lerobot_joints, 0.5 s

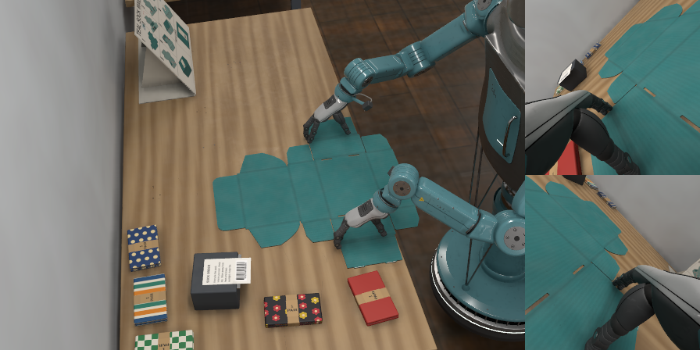R joints 44 25 -33 101 21 -86 34, 572 -195 798, -6 0 -100, 100 0 -6, 96, tips 15 -12 123, 21 106 124, 4 108 125. L joints 42 24 -28 100 20 -86 29, 575 211 798, -7 0 -100, -100 0 7, 96, tips 15 12 123, 21 -106 124, 4 -108 125. Torso joints 234. Base. Camera 892 1251 2119, -5 -71 -71, -99 14 -7
{"right_j1.pos": 43.6, "right_j2.pos": 25.4, "right_j3.pos": -32.9, "right_j4.pos": 100.6, "right_j5.pos": 20.6, "right_j6.pos": -85.7, "right_j7.pos": 34.3, "right_grip.pos": 100, "right_thumb_x.pos": 15.1, "right_thumb_y.pos": -12.0, "right_thumb_z.pos": 123.1, "right_index_x.pos": 21.2, "right_index_y.pos": 106.4, "right_index_z.pos": 124.0, "right_middle_x.pos": 4.3, "right_middle_y.pos": 108.5, "right_middle_z.pos": 125.3, "left_j1.pos": 41.9, "left_j2.pos": 24.2, "left_j3.pos": -27.8, "left_j4.pos": 99.7, "left_j5.pos": 20.3, "left_j6.pos": -86.1, "left_j7.pos": 29.0, "left_grip.pos": 100, "left_thumb_x.pos": 15.2, "left_thumb_y.pos": 12.0, "left_thumb_z.pos": 123.1, "left_index_x.pos": 21.2, "left_index_y.pos": -106.2, "left_index_z.pos": 124.0, "left_middle_x.pos": 3.9, "left_middle_y.pos": -108.2, "left_middle_z.pos": 125.4, "t1.pos": 234.5, "forward.pos": 0.0, "left.pos": 0.0, "turn_left.pos": 0.0}

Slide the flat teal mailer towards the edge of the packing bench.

{"right_j1.pos": 39.3, "right_j2.pos": 27.4, "right_j3.pos": -32.4, "right_j4.pos": 107.9, "right_j5.pos": 20.5, "right_j6.pos": -89.2, "right_j7.pos": 36.6, "right_grip.pos": 100, "right_thumb_x.pos": 15.0, "right_thumb_y.pos": -12.0, "right_thumb_z.pos": 123.1, "right_index_x.pos": 21.2, "right_index_y.pos": 105.6, "right_index_z.pos": 124.3, "right_middle_x.pos": 3.6, "right_middle_y.pos": 101.6, "right_middle_z.pos": 126.4, "left_j1.pos": 37.6, "left_j2.pos": 26.2, "left_j3.pos": -27.1, "left_j4.pos": 107.0, "left_j5.pos": 20.5, "left_j6.pos": -89.6, "left_j7.pos": 31.1, "left_grip.pos": 100, "left_thumb_x.pos": 15.2, "left_thumb_y.pos": 11.9, "left_thumb_z.pos": 123.1, "left_index_x.pos": 21.2, "left_index_y.pos": -105.6, "left_index_z.pos": 124.3, "left_middle_x.pos": 4.9, "left_middle_y.pos": -101.3, "left_middle_z.pos": 126.3, "t1.pos": 234.2, "forward.pos": 0.0, "left.pos": 0.0, "turn_left.pos": 0.0}
